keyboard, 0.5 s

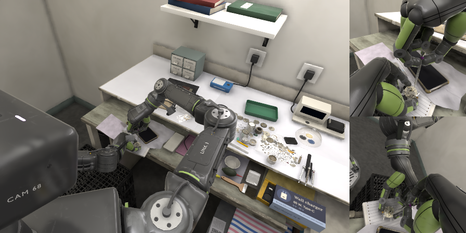R -112 647 608, -11 99 -3, -87 -11 -48, 0, tips 17 38 106, 19 53 108, 7 45 63, -11 43 56, -22 42 51. L -117 709 597, 56 72 41, 50 10 -86, 13, tips 16 -27 124, 15 -65 125, 7 -43 70, -10 -41 62, -21 -39 57. Camera 1544, 5 67 74, 100 -7 0

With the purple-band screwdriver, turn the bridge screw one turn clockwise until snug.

R> f2 s2 L> x13
